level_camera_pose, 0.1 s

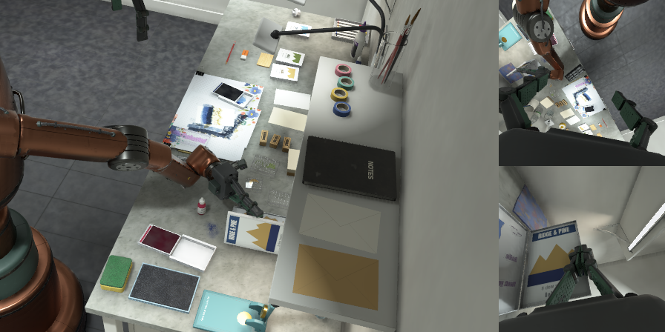R 147 1209 956, 62 -7 -79, 1 -100 9, 0. L -221 786 1197, 0 100 0, -54 0 84, 138. Camera 1355, 8 73 68, 99 -11 0
R537802489562493421501400509000 L445696549500600500446500584138

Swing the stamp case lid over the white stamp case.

R537803490562491422503401513000
